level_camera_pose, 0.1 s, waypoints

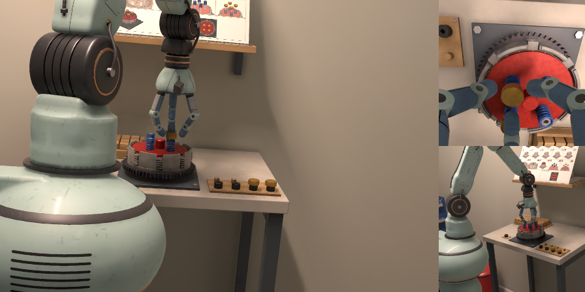R -85 304 1377, 0 100 -1, -93 0 37, 37, tips 0 -26 147, 23 13 147, -23 13 146. Base. Camera 431, 2 24 97, 100 -9 0
R479576594500600499407500537037t500500500i500500500m500500500 B500500500

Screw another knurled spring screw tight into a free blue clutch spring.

R479577594500600500406499465033t500501500i498499500m501500500 B499500500
